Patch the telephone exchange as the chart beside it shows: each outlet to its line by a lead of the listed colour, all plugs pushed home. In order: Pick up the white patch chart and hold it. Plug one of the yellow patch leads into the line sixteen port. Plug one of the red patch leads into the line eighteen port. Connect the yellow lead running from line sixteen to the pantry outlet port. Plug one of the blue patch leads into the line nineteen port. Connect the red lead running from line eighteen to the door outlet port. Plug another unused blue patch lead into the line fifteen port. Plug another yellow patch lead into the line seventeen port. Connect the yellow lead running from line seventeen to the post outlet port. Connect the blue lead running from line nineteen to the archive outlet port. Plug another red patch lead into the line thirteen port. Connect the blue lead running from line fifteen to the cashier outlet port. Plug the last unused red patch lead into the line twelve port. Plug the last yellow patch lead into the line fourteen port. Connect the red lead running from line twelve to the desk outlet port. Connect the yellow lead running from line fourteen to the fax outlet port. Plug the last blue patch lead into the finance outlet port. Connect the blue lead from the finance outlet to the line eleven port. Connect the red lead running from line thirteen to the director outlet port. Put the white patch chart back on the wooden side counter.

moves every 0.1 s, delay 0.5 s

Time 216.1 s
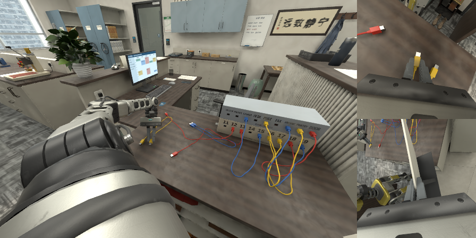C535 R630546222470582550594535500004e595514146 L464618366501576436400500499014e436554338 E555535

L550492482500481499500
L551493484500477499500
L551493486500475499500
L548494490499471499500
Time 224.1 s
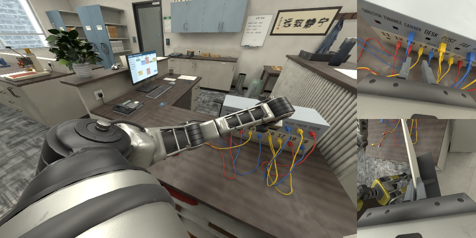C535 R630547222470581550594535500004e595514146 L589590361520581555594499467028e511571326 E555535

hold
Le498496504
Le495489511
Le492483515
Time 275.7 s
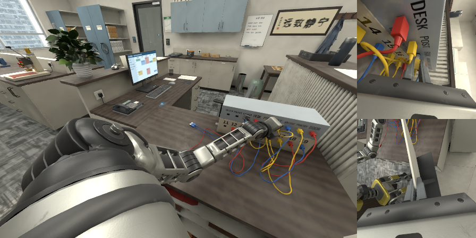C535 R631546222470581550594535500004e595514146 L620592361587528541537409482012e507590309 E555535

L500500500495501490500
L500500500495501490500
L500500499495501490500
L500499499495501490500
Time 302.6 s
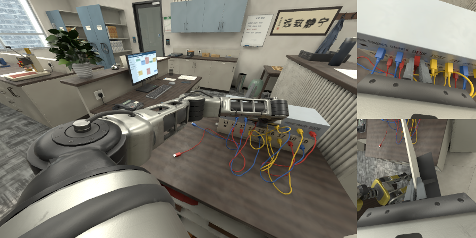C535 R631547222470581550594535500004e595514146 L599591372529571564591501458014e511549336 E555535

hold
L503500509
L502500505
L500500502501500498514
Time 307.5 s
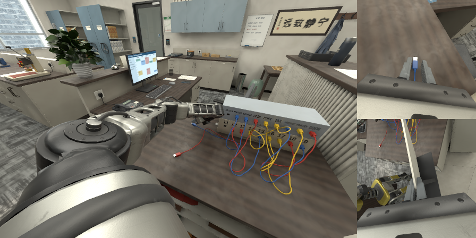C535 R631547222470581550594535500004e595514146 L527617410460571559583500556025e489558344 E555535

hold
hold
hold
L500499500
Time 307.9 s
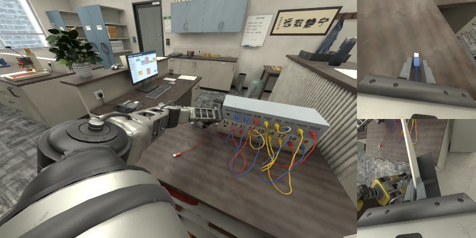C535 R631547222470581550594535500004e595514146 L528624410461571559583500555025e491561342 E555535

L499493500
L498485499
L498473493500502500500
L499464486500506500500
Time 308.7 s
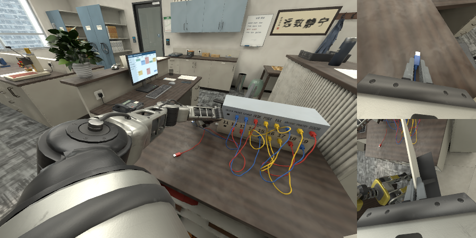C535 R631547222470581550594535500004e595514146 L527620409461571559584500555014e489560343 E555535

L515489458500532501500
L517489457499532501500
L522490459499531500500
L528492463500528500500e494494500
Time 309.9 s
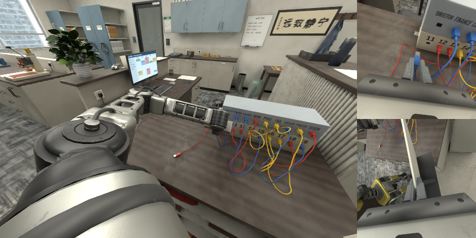C535 R631547222470581550594535500004e595514146 L554601371529571564591500458014e466549348 E555535

L502507506
hold
L499501501
hold
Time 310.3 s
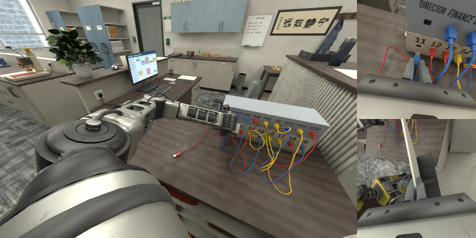C535 R631547222470582550594535500004e595514146 L565609378529571564591500458014e477554347 E555535

hold
hold
L500500500
hold
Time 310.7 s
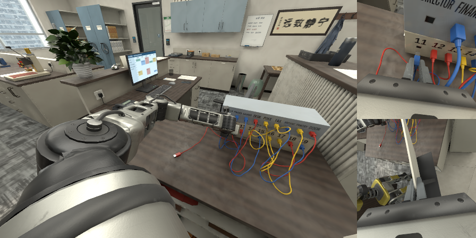C535 R631547222470581550594535500004e595514146 L566612380530571564591500458014e479556346 E555535

hold
L500500501
L501500503501501500500
L502500505
L502501505
L503500505
L503500505
L502500505
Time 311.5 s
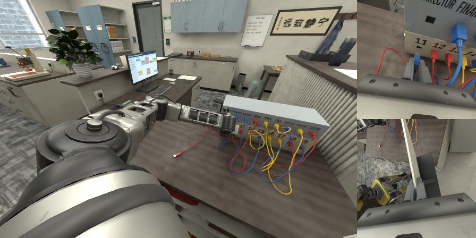C535 R631547222470581550594535500004e595514146 L566612380530571564591500458014e479556346 E555535

L502500505e503497501
L502500505e503496501
L502500506
L502501507
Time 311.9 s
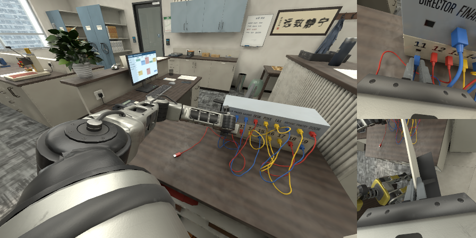C535 R631547222470581550594535500004e595514146 L567612383530570564590500457014e480556346 E555535

L503500508501500500500
L503500509
L504500511
L505500512
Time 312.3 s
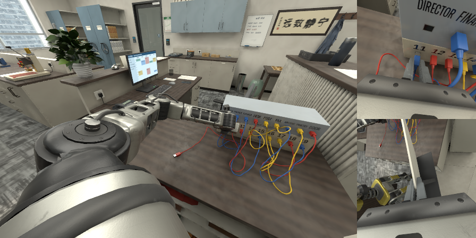C535 R631546222470581550594535500004e595514147 L568612384530570564590500457014e481555347 E555535

L505500513
hold
hold
hold
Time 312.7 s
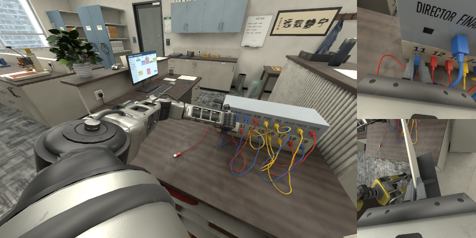C535 R631546222470581550594534500004e595514147 L569612386530571564590501457014e483555347 E555535

L502500505
L500500502502500499514
L500500501
hold
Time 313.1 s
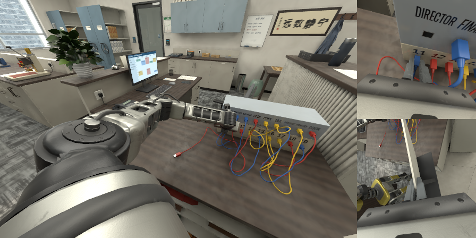C535 R631546222470581550594534500004e595514147 L569612387529571564590501457014e483555347 E555535

hold
L499500500
L497494498
L494486496
L490472494
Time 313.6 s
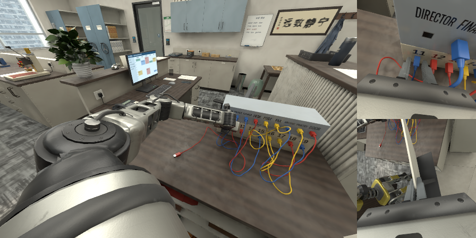C535 R631546222470581550594535500004e595514146 L569612387530570565590501457028e483555346 E555535

L487461491500501500500
L488456488499507500500
L490456485498514501500e472477505
L492463481497522502500
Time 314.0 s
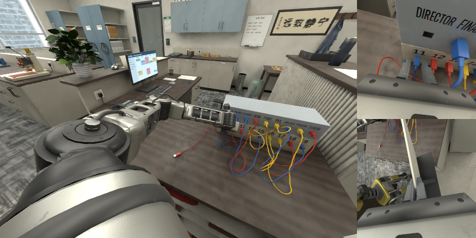C535 R631546222470581550594535500004e595514146 L568611386530570565590501457028e482555346 E555535

L494473479497529502500
L494484479497532502500
L494493479498533503500
L494498479498533503500
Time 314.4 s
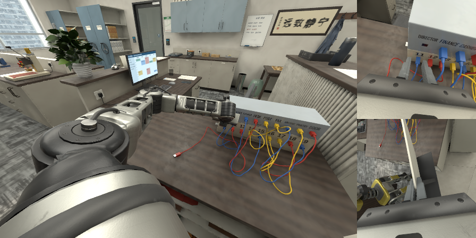C535 R631546222470581550594535500004e595514146 L564596382533570563588501453028e474549348 E555535

L493500479498533503500
L490503480499533504500
L488505480500533504500
L485505481500532504500
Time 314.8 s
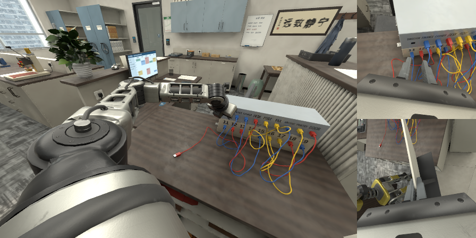C535 R631546222470581550594535500004e595514146 L561583374552574543563501422028e460541349 E555535

L482506481500532504500
L480507481500533504500
L478506482501533504500
L477506484502533503500
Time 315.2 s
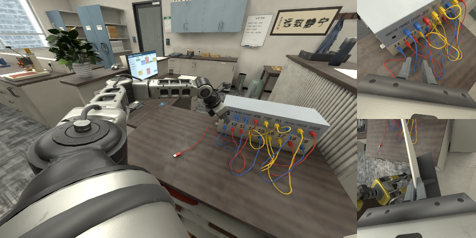C535 R631546222470581550594535500004e595514146 L557583364562578512518501402028e452540347 E555535

L475507486502533503500e503499501
L474507488502532503500e506498502
L474506490503532503500
L473506491503533503500
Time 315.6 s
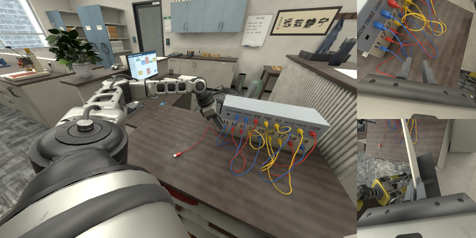C535 R631546222470581550594535500004e595514146 L550586356556581482469500405028e449540347 E555535

L472507493503533502500
L471507495504532501500
L471506497504532501500
L471506499504532501500
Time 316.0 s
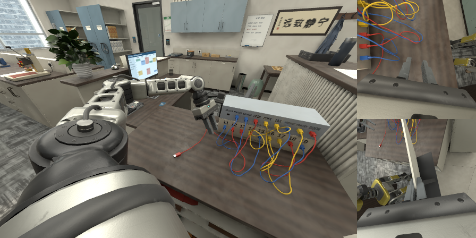C535 R631547222470581550594534500004e595514146 L539589350537584461427500431028e450540347 E555535

L473506500504532501500
L475506502504532500500
L479506504503532499500
L481506506503532499500e502497501
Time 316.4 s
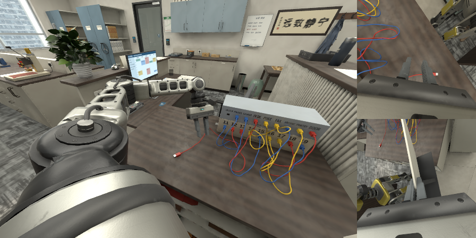C535 R631547222470581550594535500004e595514146 L527592347513587452403501475028e452541347 E555535

L481507506503533499500
L478515505503532498500
L476525503503529498500
L482535501502518499500
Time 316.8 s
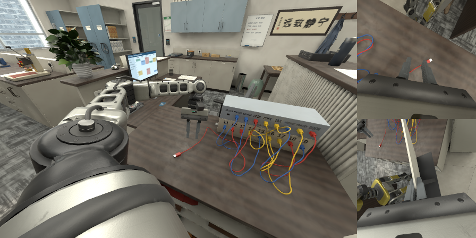C535 R631547222470581550594535500004e595514146 L515594347490590457403500524028e452541347 E555535

L491540499500507499500
L498532498
L500519499
L500509499501500500500
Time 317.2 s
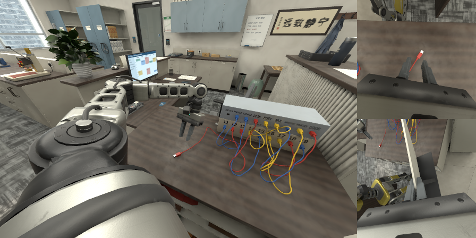C535 R631546222470581550594535500004e595514146 L506599349474592471426500567028e450541347 E555535

L500505499
hold
hold
hold
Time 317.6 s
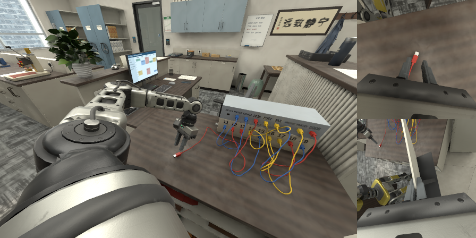C535 R631546222470582550594535500004e595514146 L501614349470593477438500579028e449544346 E555535

hold
hold
hold
hold
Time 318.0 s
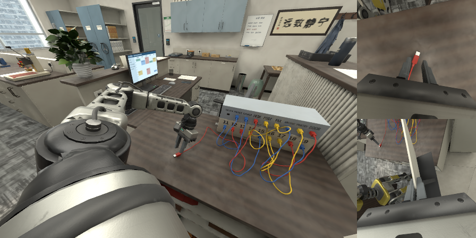C535 R631546222470581550594535500004e595514146 L501617349470593477439500579028e450544346 E555535

L500504500500500500497
L500508500500499500497
L500514499
L501518499500499500500
L501515499
L501510499
L500506499
L499503500500500500475
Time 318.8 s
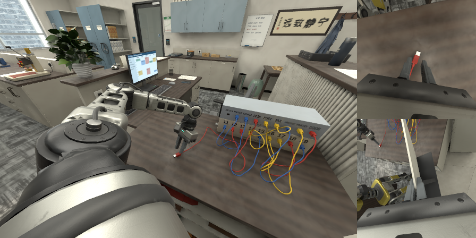C535 R631546222470581550594535500004e595514146 L501618349470593477438500579025e450545346 E555535

hold
hold
hold
L499500501
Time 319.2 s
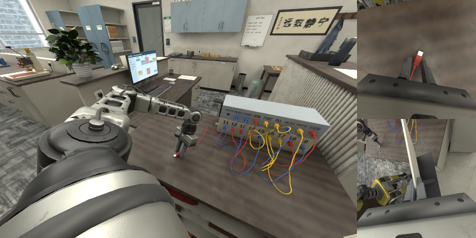C535 R631546222470581550594535500004e595514146 L501624348471593477437500578025e452547346 E555535

L498494502
L499485502500499500500
L504471500500494500500
L509462499500487500500
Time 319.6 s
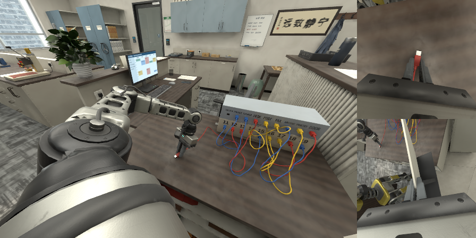C535 R631546222470581550594535500004e595514146 L501625348471593477437500578014e452547346 E555535

L514466496499478500500
L517476494499471500500e500492501
L517486494500468500500
L516492495500467500500
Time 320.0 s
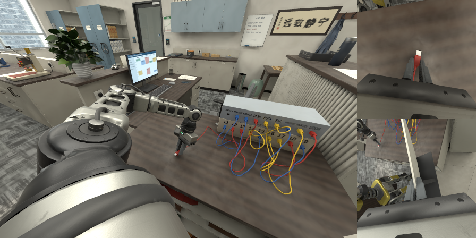C535 R631546222470581550594535500004e595514146 L501620349471593476436500577014e451546346 E555535

L515494496500467500500
L515494498500467499500
L517494499500467499500
L518493500500467500500
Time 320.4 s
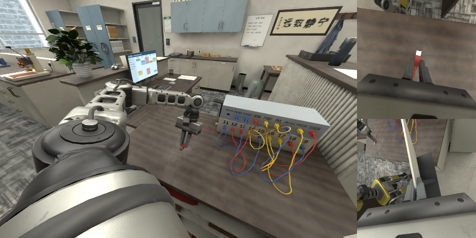C535 R631546222470581550594535500004e595514146 L508607347481593467413500549014e450543346 E555535

L518492501500468500500
L519492503500468500500
L519491504500467499500
L518491505500467499500
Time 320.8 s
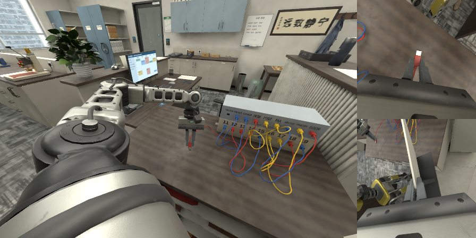C535 R631546222470581550594535500004e595514146 L515605345500593463400500500014e447541346 E555535

L516491506500467500500
L516491507500467500500
L516491508500467500500
L514491508500467499500
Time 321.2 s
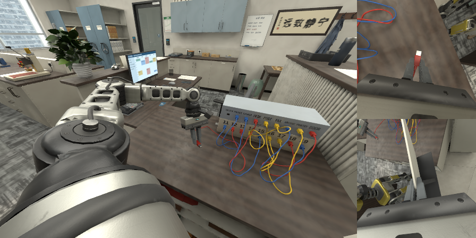C535 R631546222470581550594535500004e595514146 L523601346518593467412500452014e445541345 E555535

L513491508500467499500
L511492510500467500500e503497502
L509492510500467500500e505497502
L508493510500467500500e506497503
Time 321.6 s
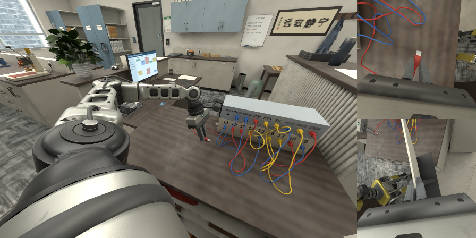C535 R631546222470581550594535500004e595514146 L531597349531593480447500416014e443540344 E555535

L506494510499467500500e509500503
L505494510500467500500e511500504
L504494510500467500500e513501504
L505493510500467499500
